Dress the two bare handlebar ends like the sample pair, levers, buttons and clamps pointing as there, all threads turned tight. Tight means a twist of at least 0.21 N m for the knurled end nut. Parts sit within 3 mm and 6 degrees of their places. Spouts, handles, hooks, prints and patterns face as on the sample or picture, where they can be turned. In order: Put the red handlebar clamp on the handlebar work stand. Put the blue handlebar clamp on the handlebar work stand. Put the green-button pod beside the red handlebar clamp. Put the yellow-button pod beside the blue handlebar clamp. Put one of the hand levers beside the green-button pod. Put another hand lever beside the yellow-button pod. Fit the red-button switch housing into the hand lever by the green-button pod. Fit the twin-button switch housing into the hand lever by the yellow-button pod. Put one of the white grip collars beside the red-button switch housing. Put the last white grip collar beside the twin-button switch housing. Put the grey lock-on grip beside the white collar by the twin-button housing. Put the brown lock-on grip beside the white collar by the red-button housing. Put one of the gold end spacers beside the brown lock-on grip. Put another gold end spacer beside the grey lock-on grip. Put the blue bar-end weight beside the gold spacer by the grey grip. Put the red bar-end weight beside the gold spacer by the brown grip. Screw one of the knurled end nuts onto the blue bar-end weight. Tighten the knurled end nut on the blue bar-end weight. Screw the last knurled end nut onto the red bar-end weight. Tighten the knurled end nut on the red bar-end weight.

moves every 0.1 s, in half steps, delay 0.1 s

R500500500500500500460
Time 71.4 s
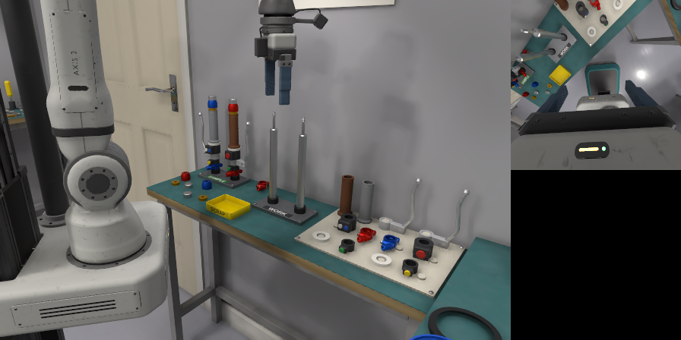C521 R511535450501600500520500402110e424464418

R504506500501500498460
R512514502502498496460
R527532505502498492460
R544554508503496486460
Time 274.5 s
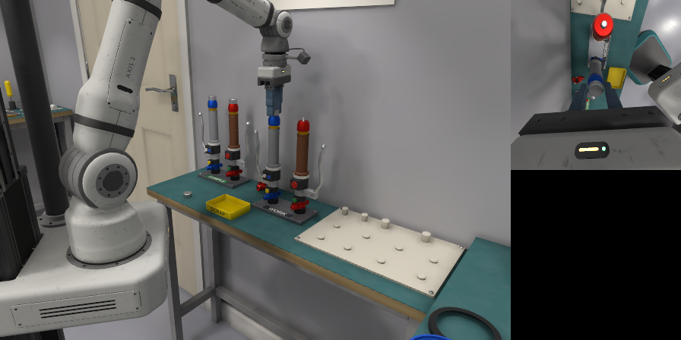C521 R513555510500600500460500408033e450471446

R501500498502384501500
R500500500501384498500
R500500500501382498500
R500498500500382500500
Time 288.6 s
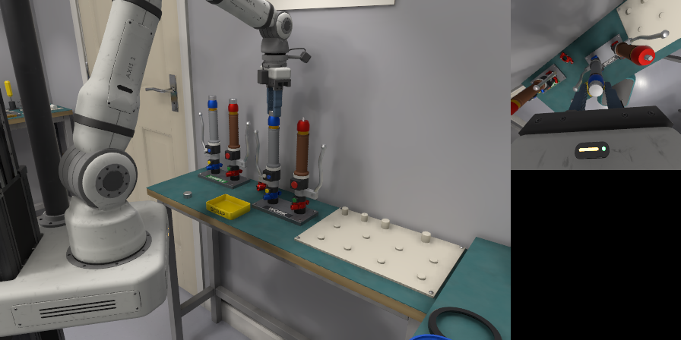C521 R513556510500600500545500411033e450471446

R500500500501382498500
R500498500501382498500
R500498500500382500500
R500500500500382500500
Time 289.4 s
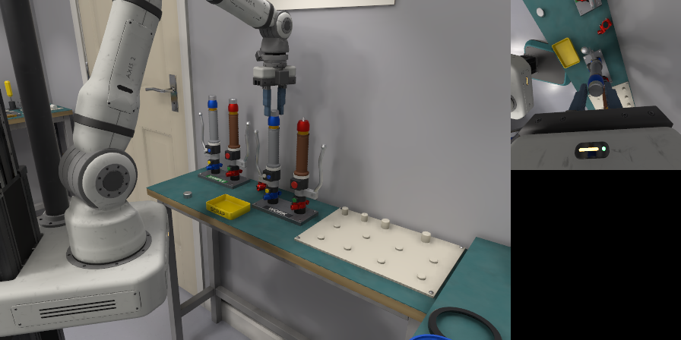C521 R513556510500600500580500560033e451471446

R500498500501382498500
R500498500503382499500
R500500500502382501500
R500500500500390500467
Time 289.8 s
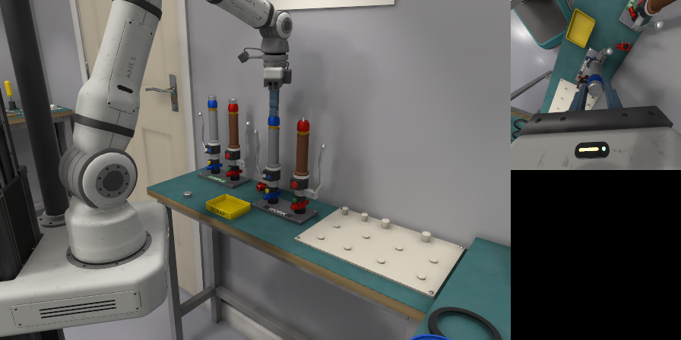C521 R513556510500600500504500600033e450471446

R500500500500424500500
R498500499500462500500
R500500500500486500500
R500500500
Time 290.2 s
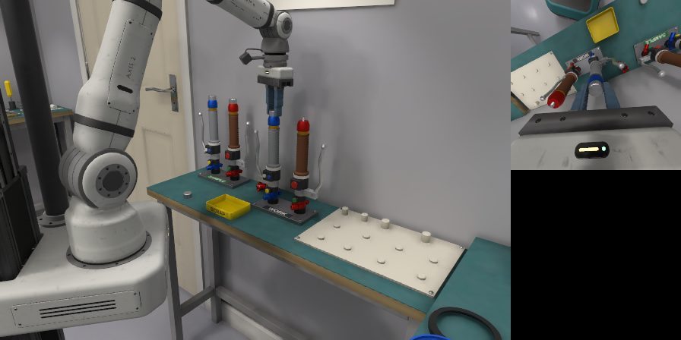C521 R513556510500600500449500586027e450471446

hold
R500500500500500500500
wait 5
R500502500
hold
hold
R500502500500550500500
R500502500500598500500
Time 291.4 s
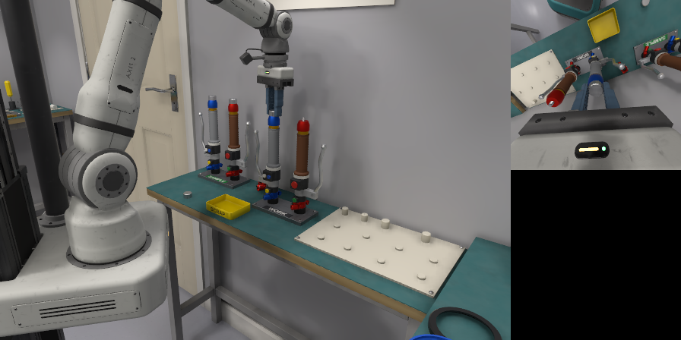C521 R513556510500600500451500587027e450471446

R500502500500618500500
R500502500498620499500
R500502500498620499500
R500502500497620501500
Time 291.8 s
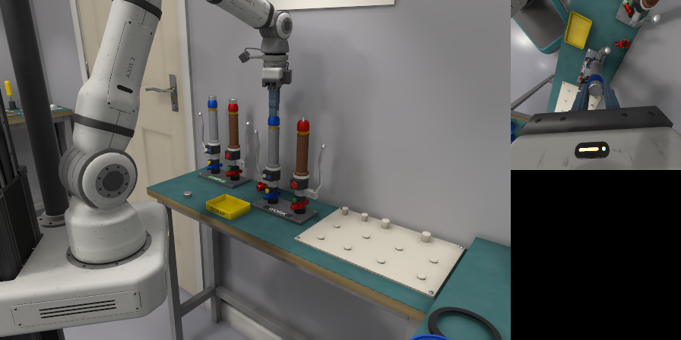C521 R513556510500600500534500594027e450471446

R500502500499620502500
R500500500499620502500
R500500500499620502500
R500500500499614502500
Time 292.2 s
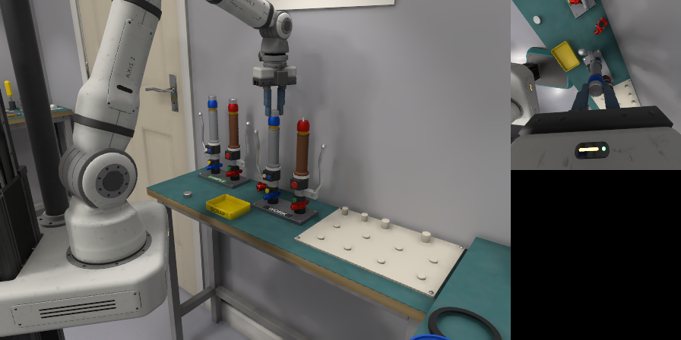C521 R513556510500600500595500532027e450471446

R500500500499586502500
R500500500499558502500
R500500500499544502500
R500500500499540502500
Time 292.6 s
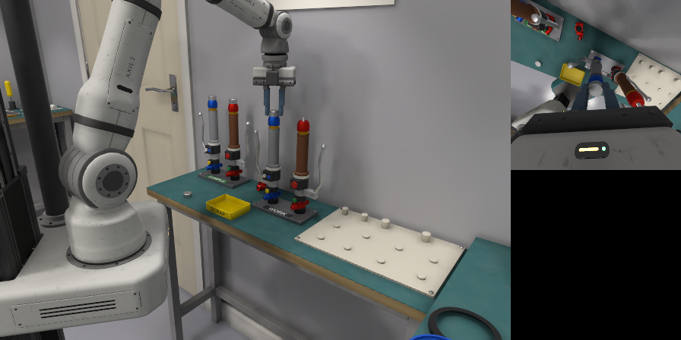C521 R513556510500600500597500475027e450471446

R500500500499540502500
R500500500500540500500
R500500500500540500500
R500500500500540500500
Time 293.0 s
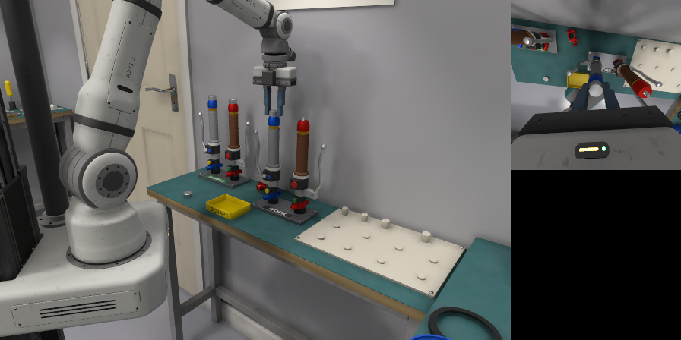C521 R513556510500600500586500448027e450471446

R500500500500542500500
R500500500500542500500
R500500500500540500500
R500500500500540500500
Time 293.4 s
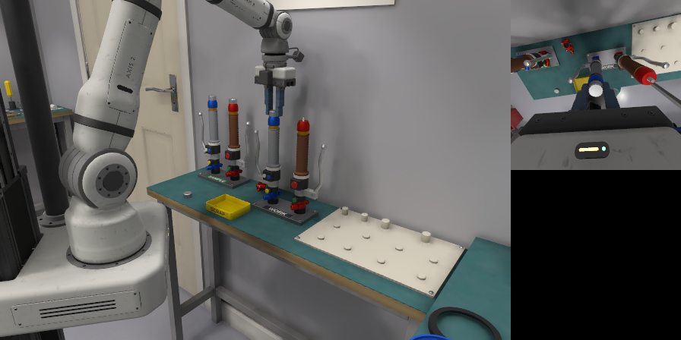C521 R513556510500600500566500425027e450471446

R500500500500540500500
R500500500500540500500
R500500500500540500500
R500500500500540500500
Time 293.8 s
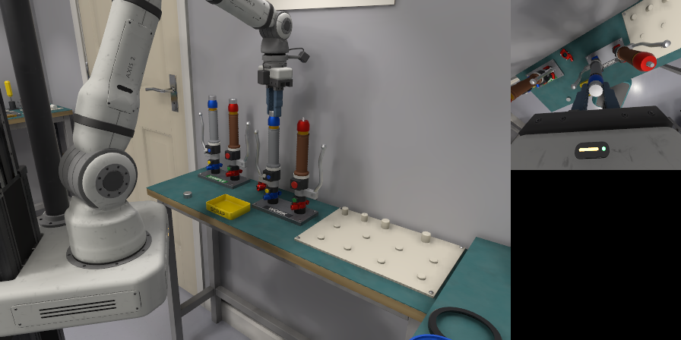C521 R513556510500600500542500409027e450471446

R500500500500540500500
R500500500500492500500
hold
hold
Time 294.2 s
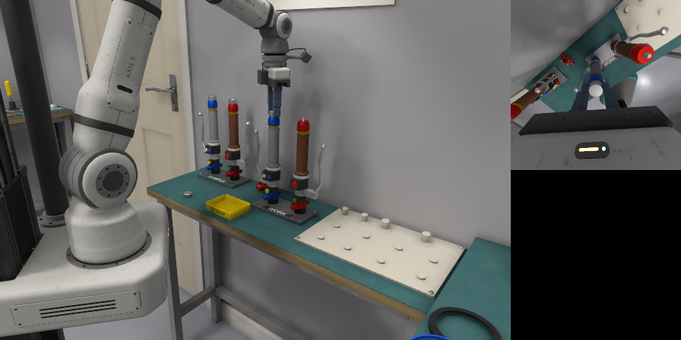C521 R513556510500600500534500406027e450471446

hold
hold
R500500500500538500500
R500500500500580500500
R500500500500598500500
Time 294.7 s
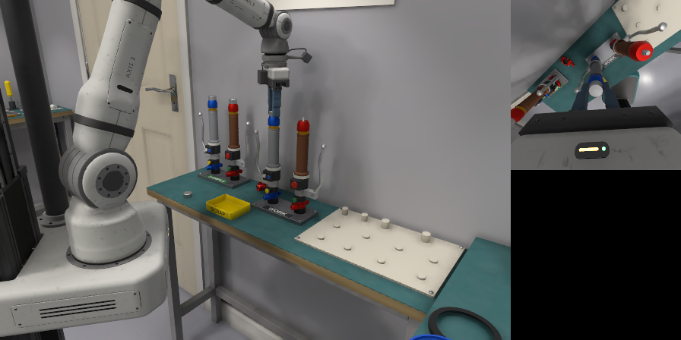C521 R513556510500600500517500401026e450471446

R500500500500598500500
R500500500500598500500
R500500500497600501500
R500500500497600501500
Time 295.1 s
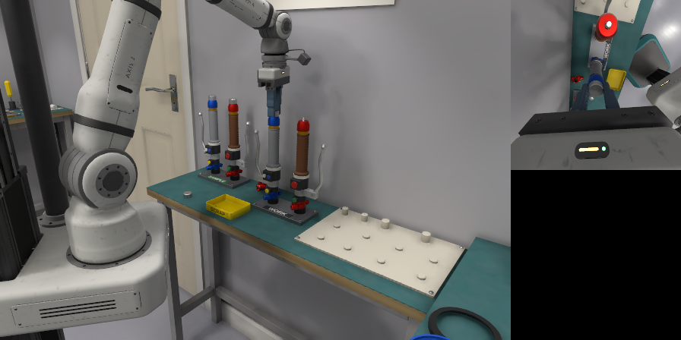C521 R513556510501600500447501415026e450471446

R500500500499598502500
R500500500500600500500
R500500500500592500500
R500498500500560500500
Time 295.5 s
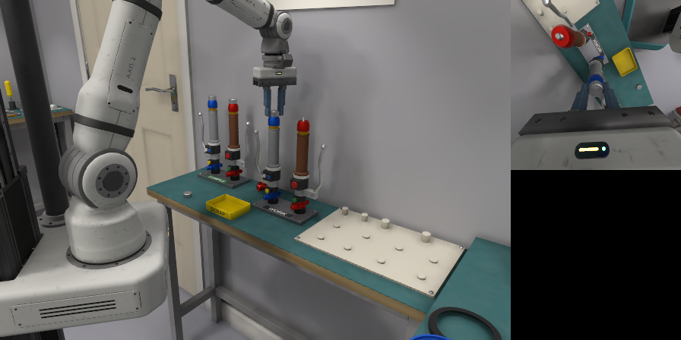C521 R513556510500600500404500471028e450471446

hold
hold
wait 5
R500498500500502500511
hold
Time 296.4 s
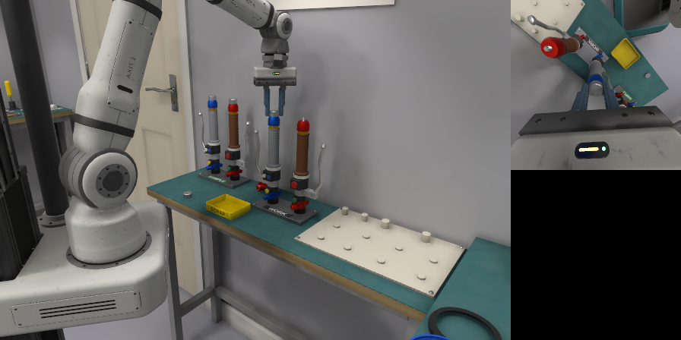C521 R513556510500600500401500488027e450471446

hold
hold
hold
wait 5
R500488500
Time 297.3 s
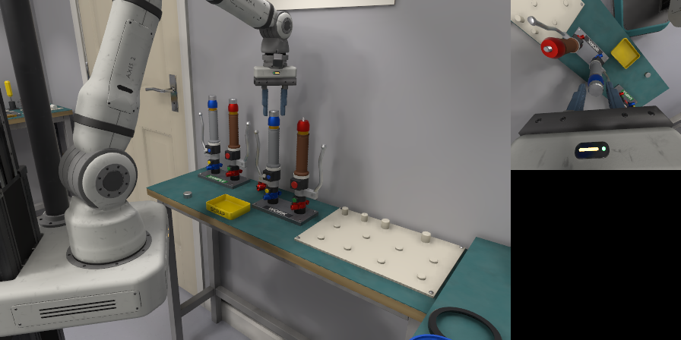C521 R513556510500600500401500489038e450471446

R497474501500496500500
R489460503499482497500
R478458506499466497503
R464472512500440496500
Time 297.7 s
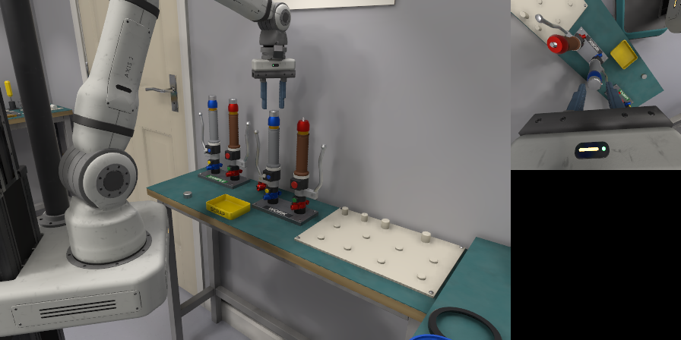C521 R511550510501600500402501480038e449471445

R452496517500416496500
R444520520499404497500
R441540521498398499500
R438558519497396501500
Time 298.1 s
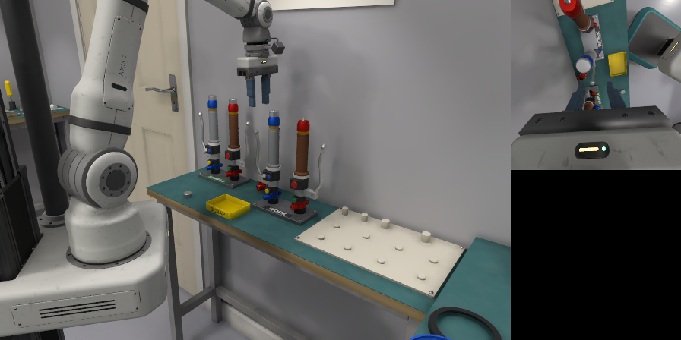C521 R501551514504600500433503426041e443469443

R437570516496398503500
R437574516495398504500
R437576516495398504500
R436574513498396504500
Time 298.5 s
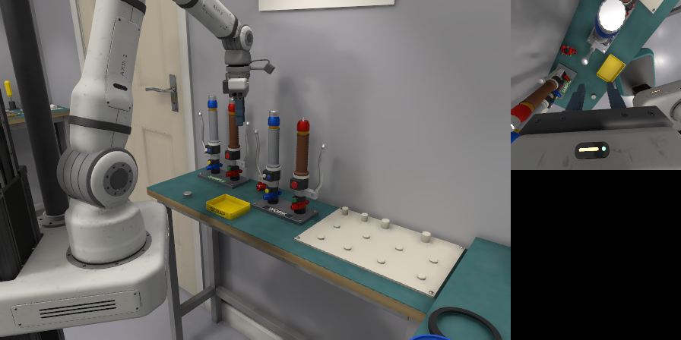C521 R487566518502600499504499400041e441469446

R436570513498396504500
R438568514498398504500
R437570516498398504500
R436570513501398503500
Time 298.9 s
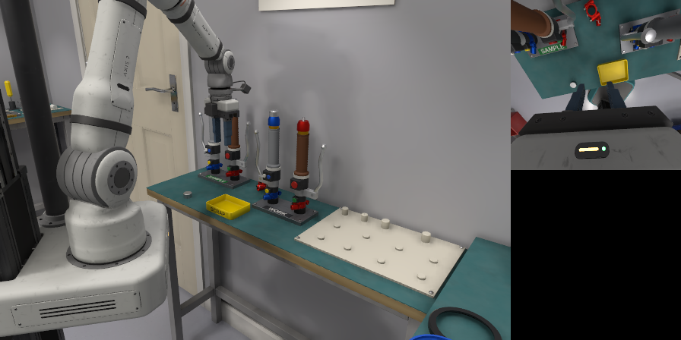C521 R473582521501600498572498431041e440471452

R436570513501396503500
R436572513501396503500
R438572514501398503500
R437570511501398503500
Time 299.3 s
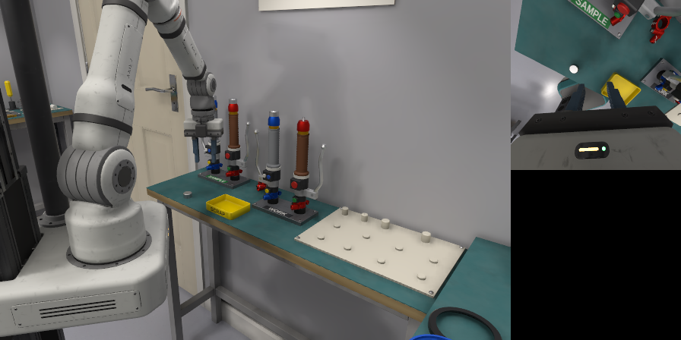C521 R459597524501600498600499502041e438474460

R439568512503400504500
R447558510504416502500
R459544508502434501500
R475526505502458501500
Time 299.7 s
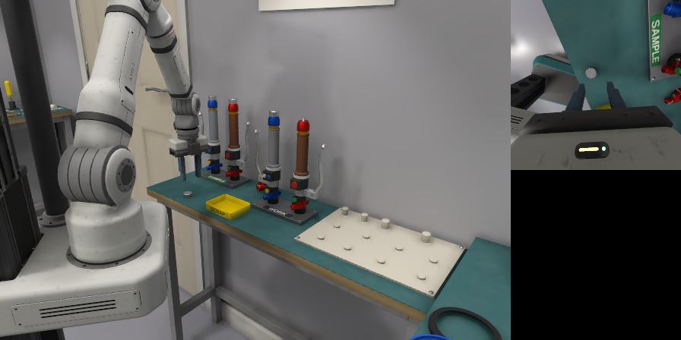C521 R447611527500600500577500564041e435479470

R487514502502478501500
hold
R498502499500498500500
R500500500
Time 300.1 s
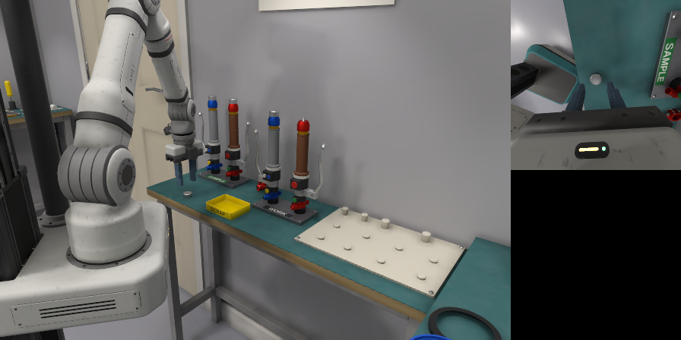C521 R445614527500600500566500575041e434480473

hold
hold
R500510500
R500524500
R500540500
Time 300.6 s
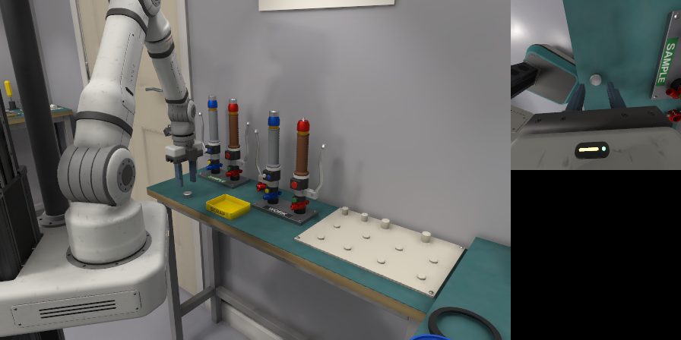C521 R445615527500600500566500575041e434481473

R500548500
R500542500
R500530500
R500514500
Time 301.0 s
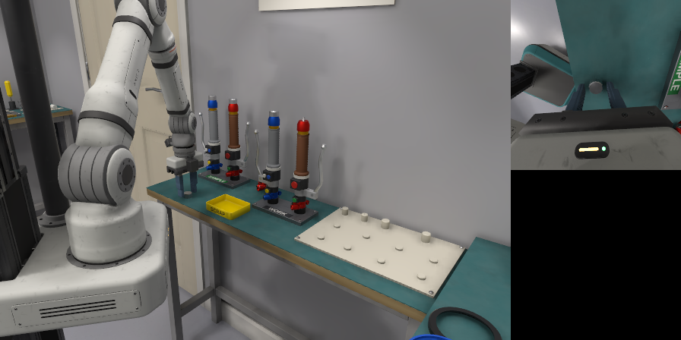C521 R445624527500600500566500575041e435486480

hold
hold
R501498498500500500476
hold
R500500500
